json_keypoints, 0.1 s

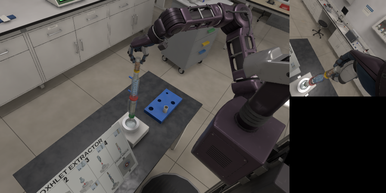R 472 14 1258, 0 0 -100, 86 51 0, 17, tips 12 23 104, 20 52 105, 5 53 105, -8 35 48, -18 35 44. Base. Camera 77 432 1709, 41 -52 -75, -69 -71 12
{"arm": {"points": [472.5, 14.8, 1378.2, 456.3, 5.1, 1258.2, 487.9, 23.6, 1258.1], "thumb": [12.1, 23.3, 104.5], "index": [19.7, 51.9, 105.3], "middle": [5.1, 53.1, 105.1], "ring": [-8.3, 35.0, 48.4], "little": [-18.0, 34.6, 43.9]}, "base": [0.0, 0.0, 0.000]}

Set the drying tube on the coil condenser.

{"arm": {"points": [473.1, 14.7, 1370.9, 463.4, 8.7, 1251.0, 482.1, 19.7, 1250.9], "thumb": [13.3, 32.2, 102.4], "index": [18.8, 46.8, 103.7], "middle": [5.0, 49.9, 103.3], "ring": [-8.2, 34.9, 48.7], "little": [-17.5, 34.4, 44.6]}, "base": [0.1, 0.0, 0.000]}
